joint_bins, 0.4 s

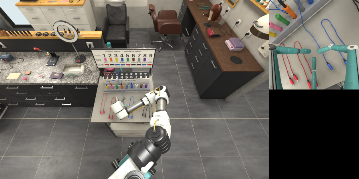R joints 56 55 -94 125 28 -90 -86, 504 -288 949, 37 -33 -87, -87 20 -44, 24, tips 0 -18 168, 16 9 168, -16 9 168. Torso joints 534. Base. Head -42 57. Camera 27 -55 2045, 40 -35 -85, -66 -75 0

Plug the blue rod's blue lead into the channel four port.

124 128 128 127 132 133 128 36 128 128 128 128 128 128 128 128 128 128 128 128 128 128 128
